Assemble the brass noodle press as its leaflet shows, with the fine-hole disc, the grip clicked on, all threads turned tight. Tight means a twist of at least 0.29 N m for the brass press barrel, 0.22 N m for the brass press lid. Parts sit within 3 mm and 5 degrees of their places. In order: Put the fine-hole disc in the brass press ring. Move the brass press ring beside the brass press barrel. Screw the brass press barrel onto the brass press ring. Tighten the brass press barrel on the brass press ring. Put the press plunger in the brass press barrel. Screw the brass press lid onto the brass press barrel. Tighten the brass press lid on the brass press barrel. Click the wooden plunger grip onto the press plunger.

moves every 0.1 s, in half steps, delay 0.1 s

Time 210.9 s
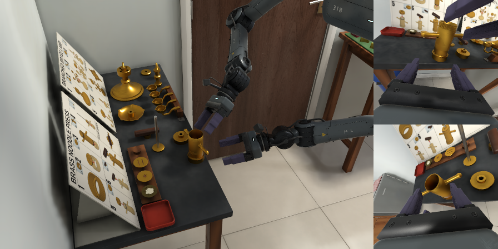C541 R504711485442556440462547580069e548669608 L519733479403525493493500600080e658689466

R500466498508522458500 L441518515
R500468500508522460500 L446512506e431474519
R498468498510524460500 L450506498
R498472496510524464500 L458504492
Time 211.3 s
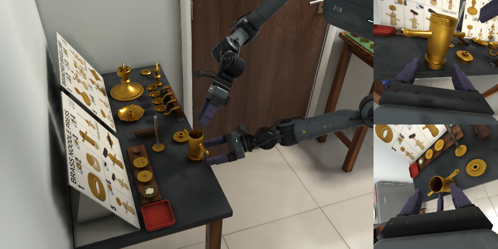C541 R503703486453575453492549586069e552675596 L506736481403525493493500600080e641684474

R498482494509520470500 L470502495
R498490494509518476500 L482502499
R498488490509516478500e556496365 L486502503
R497492488509516478500e572488367 L484502499
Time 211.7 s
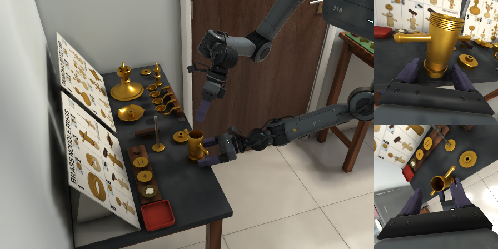C541 R502698485463586464515544589069e560678569 L500737481404525493493500600080e632680477

R501510484513524469500e547474394 L486500497
R493518480518534461500e503458428 L490502498
R491530482524540459500 L492500502
R491542484526542463500
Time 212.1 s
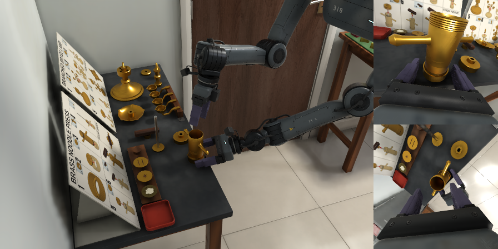C541 R500700482480596480543527586069e569673546 L497737480404526493493500600080e628677480

R495544488525536469500 L500500500
R498536492519530477500
R500534496511518485500
R500536498
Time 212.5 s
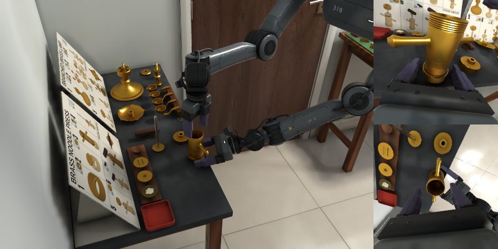C541 R499709481498600499567502574069e558662542 L497737480404526493493500600080e627677480

R502534498502502500500
R500528500
R500518498
R500510498498498500460 L498500500500500500460
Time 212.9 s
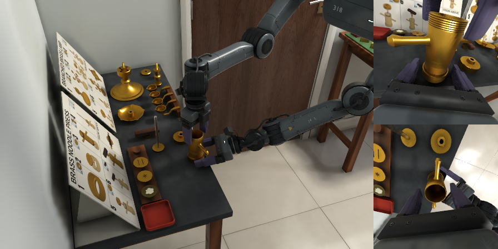C541 R499715480500600501568500573069e555660544 L497737480404526493493500600080e627677480

R500506500498498500460 L500500500500500500460
R500502502500500500460 L500500500500500500460
R500500500500500500460
R500500498500500500490 L500500500500500500460
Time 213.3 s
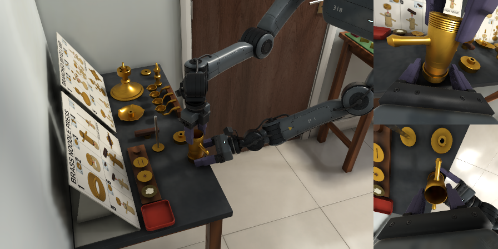C541 R499716480500600500568500574051e555661544 L497737480404526493493500600065e627677480

R500500498500500500490 L500498500500500500490
R500500500500500500490 L500498500500500500490
L500498500500500500490
hold
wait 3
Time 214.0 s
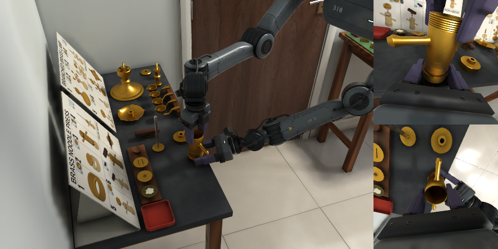C541 R499716480500600500568500574051e555660544 L497737480404526493493500600060e627677480

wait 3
L498496498
hold
hold
R500500500500548500500
R500500500500598500500
R502502500500614500500 L500498500
R500502500500614500500
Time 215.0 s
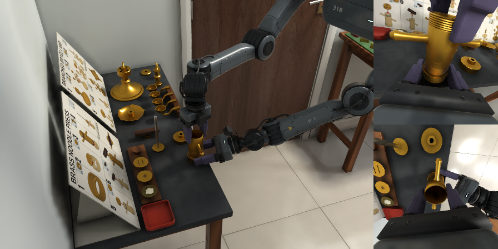C541 R499716480500600500590500544051e557663544 L497737480404526493493500600060e627677480

R498500500500614500500
R498500500500614502500
R500502500500614502500
R500502500500614502500
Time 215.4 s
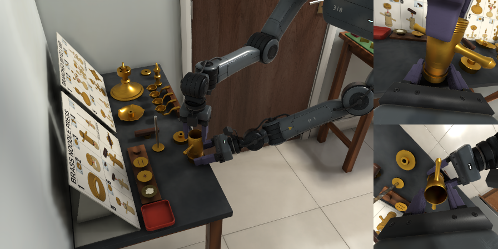C541 R499716480500600501586500450051e562667545 L497737480404526493492500600060e627677480

R498500500500614500500
R498500500500614500500
R498500498500614502500
R498502500502614502500
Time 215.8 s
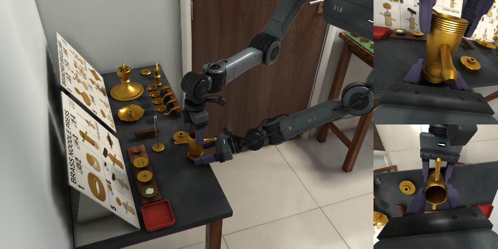C541 R499716480501600500517500401051e562667544 L497737480404526493493500600060e627677480

R498502500502612500500
R498500500500614500500
R498500500500614500500
R500502500502614500500e497486484
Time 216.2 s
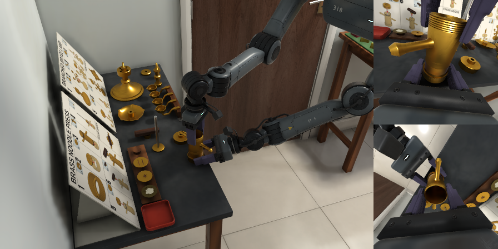C541 R499716480501600499444500417051e562665542 L497737480404527493493500600060e627677480

R500500500502614500500
R500500500500614500500
R498500500500612500500
R498500500500612500500
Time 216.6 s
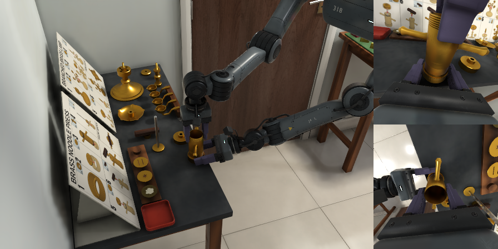C541 R499717480500600499400500491051e562661538 L497737481404526493493501600060e627677480

R498500500500614500500
R500500500500606500510
R500500500500564500500
R500500500500522500500
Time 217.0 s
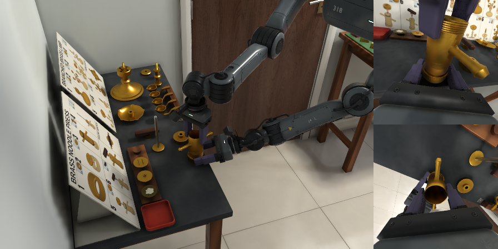C541 R499717480500600499431500573051e562652530 L497737480404526493493501600060e627677480

hold
R500500500
hold
R498498498500490500500
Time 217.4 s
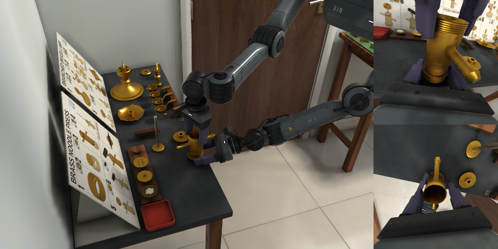C541 R499717480500600499434500576061e562652530 L497737480404526493492500600060e627677480

R498498498500450500500
R498498500500408500500e499532526
R500502502500388500500
R500502500500386500500
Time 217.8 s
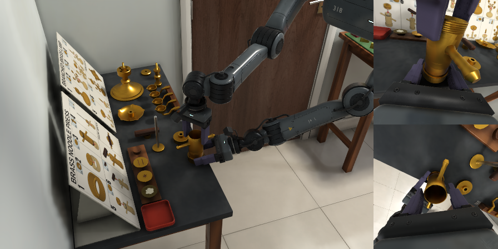C541 R499717480500600500407500537061e561657535 L497737480404526493493500600060e627677480

R500500498500386500500
R500500498500386500500
R500500502500386500500
R500500502500386498500
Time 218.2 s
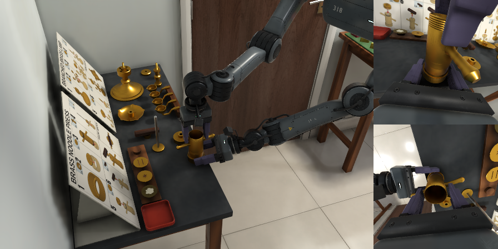C541 R499717480500600500407500462061e562662539 L497737480404526493493500600060e627677480

R498500500500386498500
R498498498498386500500
R500498500498386500500
R500500502500386500500
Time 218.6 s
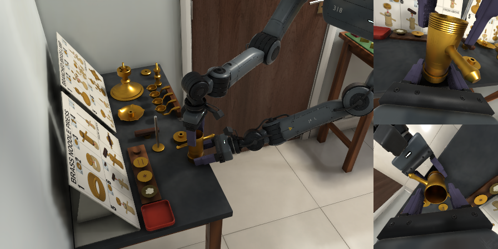C541 R499717480500600500470500405061e562666543 L497737480404526493493500600060e627677480

R498500500500386500500
R498500498500386498500
R498500498500386498500
R498500500500386500500
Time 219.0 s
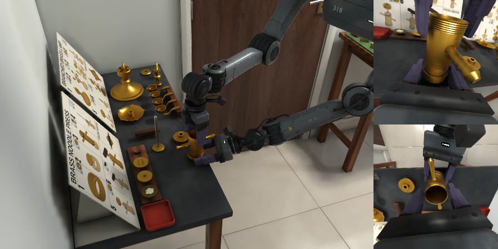C541 R499717480500600501554500416061e562667545 L497737480404526493493500600060e627677480

R498500500500386500500
R500500500500386500500
R498498500500386500500
R498498500500386500500
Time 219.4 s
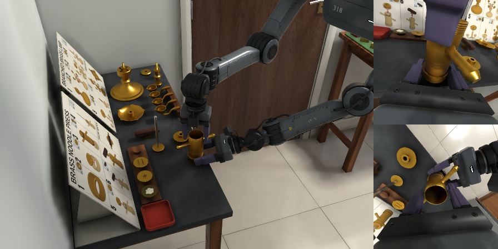C541 R499717480500600501599501488061e560666545 L497737480404526493493500600060e627677480

R500500498500386498500e474472495
R500500498500394498460
R498498500500434500460
R500498500500478500460
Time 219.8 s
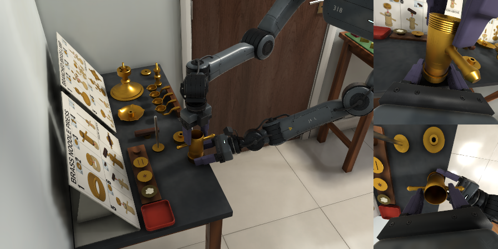C541 R499717480499600500575500567061e555661544 L497737480404526493493500600060e627677480

R500500500500498498460
R500500500500502498490
R498498500500502500490
R500500500500500500490 L498498498500500502500
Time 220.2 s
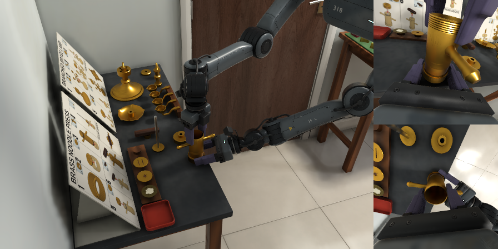C541 R499717480500600500567500574051e554660544 L497737480404527493493500600060e627677480

R500500500
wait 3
L500498500
hold
hold
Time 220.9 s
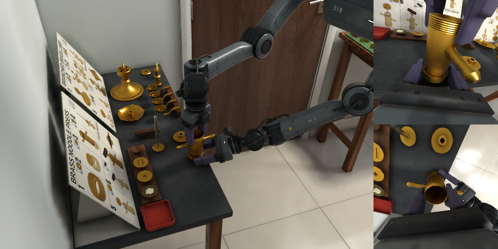C541 R499717480499600500567500574051e555660544 L497737480404526493493500600060e627677480

R500498498500550500500
R500500500500598500500
R500500500500614500500
R500500500500614500500
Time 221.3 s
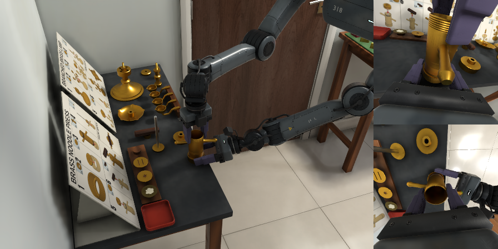C541 R499717480500600501594500535051e557663544 L497737480404526493493500600060e627677480

R498498498500614500500
R498498498500612500500
R498500500500612500500
R500500500500614502500
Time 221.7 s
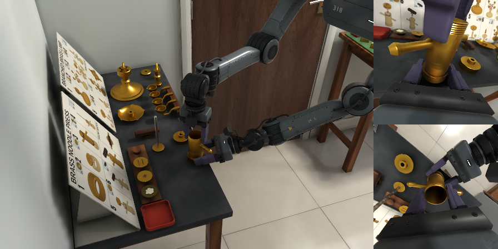C541 R499717480501600501581500441051e561667545 L497737480404526493493500600060e627677480

R498500500500614502500
R498500500500614502500
R498498500500614502500
R498500500500614500500
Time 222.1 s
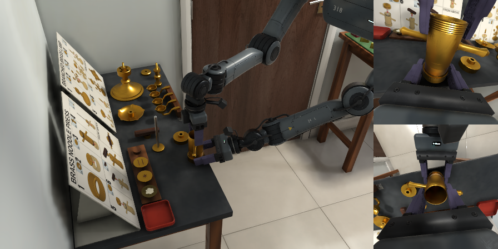C541 R499717480501600500517500401051e562667545 L497737480404526493493500600060e627677480

R498500500500614500500 L500498498
R498498500502614500500
R498500500502614500500
R500500500502614500500
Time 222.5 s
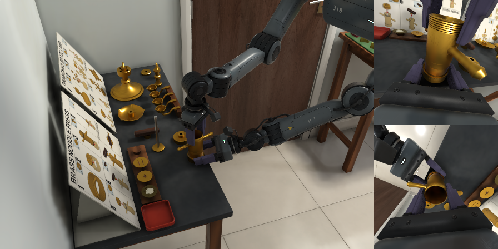C541 R499717480501600499435500424051e562665542 L497737481404526493493500600060e627677480

R500500500502612500500
R500500500500614500500
R498500500500614500500
R498500500500614500500
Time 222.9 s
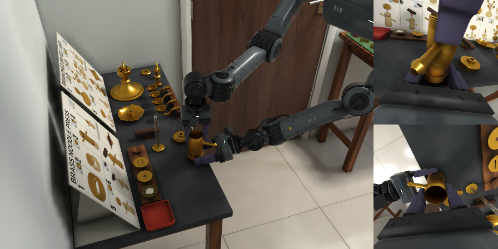C541 R499717480500600499400500501051e562660537 L497737480404526493493501600060e627677480

R500500500500614500500e499466472
R500500500500604500510
R500500500502564500500
R500498500502522500500
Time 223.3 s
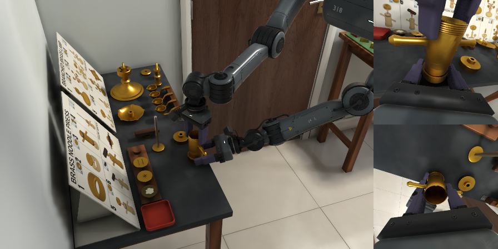C541 R499717480500600500433500574051e562652530 L497737480404526493493500600060e627677480

R500498500500502500500
hold
hold
R500500500500492500500
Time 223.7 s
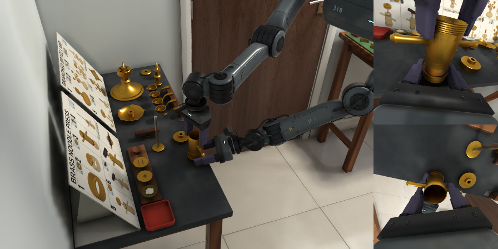C541 R499717480500600500434500575061e562652530 L497737480404526493493500600060e627677480

R498500500500450500500
R498500500500408500500e499532526
R500498500500388500500
R500500500500384500500
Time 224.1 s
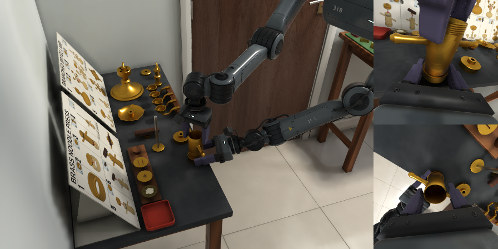C541 R499717480500600500404500527061e562657535 L497737480404526493493500600060e627677480

R500500500500386500500
R500500500500386498500
R498500500500386498500
R498500500498386500500
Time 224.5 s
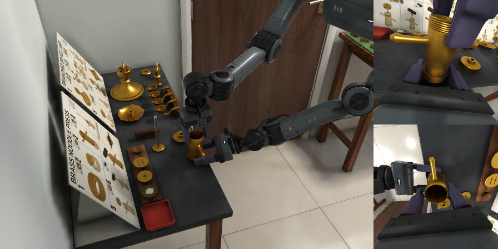C541 R499717480501600500412501452061e562662539 L497737480404526493493500600060e627677480

R498500500498386500500
R500500500500386500500
R500500498500386500500
R498500500500386498500
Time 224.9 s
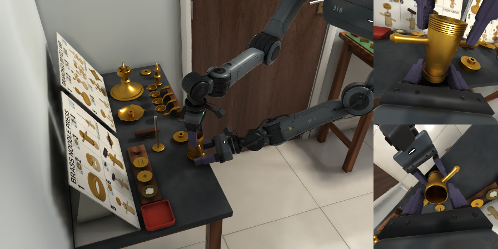C541 R499717480500600501481501402061e562666543 L497737480404526493493500600060e627677480

R498500500500386498500
R498500500500386500500
R500500500498388500500
R500498500500386500500
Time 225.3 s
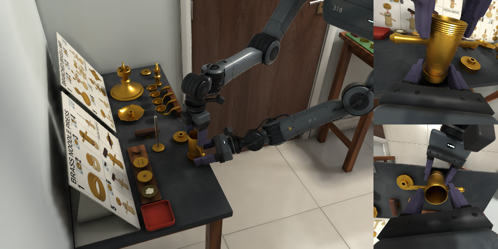C541 R499717480500600501563501422061e562667545 L497737480404526493493500600060e627677480

R498498500500386500500
R498498498500386498500
R498500498500386498500
R498500498500386500500
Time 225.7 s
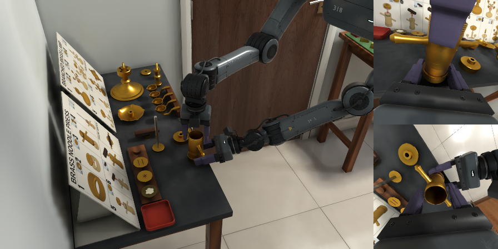C541 R499717480500600501600500509061e559665545 L497737480404526493493500600060e627677480

R500500500500386500500
R500498500500394500460
R500500500500434500460
R498500500500478500460
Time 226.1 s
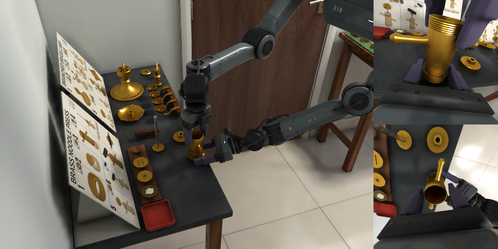C541 R499717480499600500570500571061e556662544 L497737480404526493493500600060e627677480

R500500500
R500498500500502498460
R500500500500502498490
R500500500500500500490
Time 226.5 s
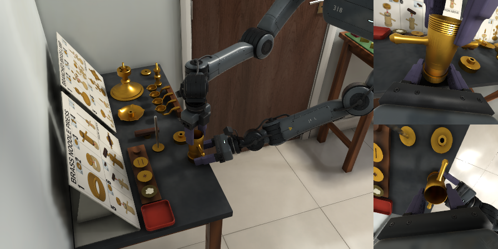C541 R499717480500600500568500574051e555661544 L497737480404526493493500600060e627677480

R500500500500500500490
hold
hold
R498498500
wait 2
R500500500500548500500
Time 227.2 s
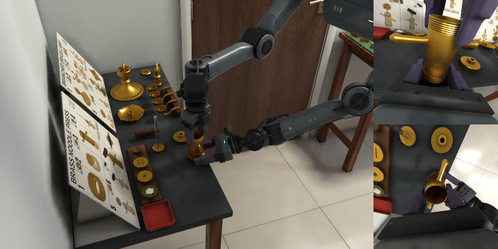C541 R499717480499600500568500574051e555661544 L497737480404526493493500600060e627677480

R500500500500598500500
R500500500500614500500
R500500500500614500500
R498498500500614500500
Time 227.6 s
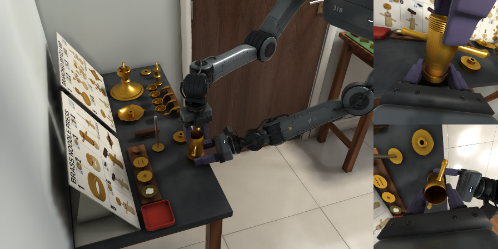C541 R499717480500600500597500524051e559664545 L497737480404526493493500600060e627677480

R498500500500614500500
R500500500500614500500
R500500500500614500500
R500500500500614500500
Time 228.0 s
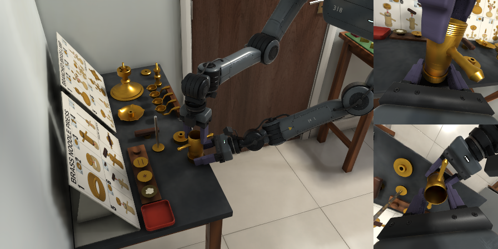C541 R499717480500600500580500441051e562667545 L497737480404526493493500600060e627677480

R498500500502614500500
R498500500502614500500
R498498500500612500500
R500500500500614500500
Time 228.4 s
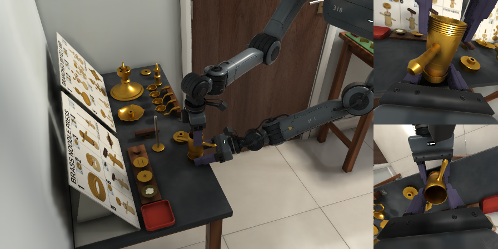C541 R499717480501600500506500400051e562667544 L497737480404526493493500600060e627677480

R500500500502614500500
R498500500502614500500
R498498500502614500500e497484484
R498498500500614500500
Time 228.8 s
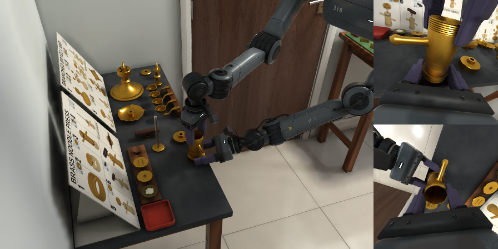C541 R499718480500600499427500432051e562664541 L497737480404526493493500600060e627677480

R500500500500614500500
R500500500502612500500
R498498500502612498500
R498498500500614498500
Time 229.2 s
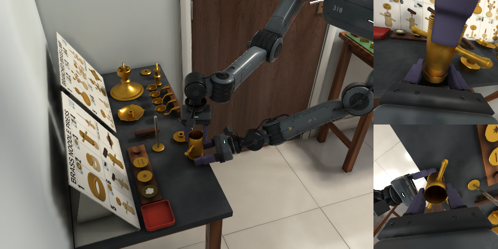C541 R499718480500600499401500512051e562659536 L497737480404526493493500600060e627677480

R500498500500606500510
R502500500502564500500
R500500500502522500500
hold
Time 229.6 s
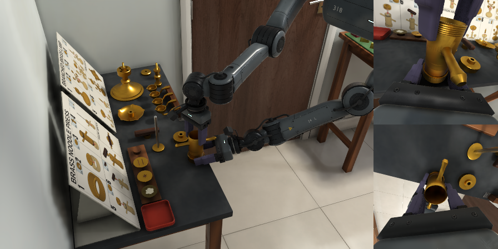C541 R499718480499600499433500574051e562652530 L497737480404526493493500600060e627677480

hold
hold
R500500500500490500500
R500500500500450500500
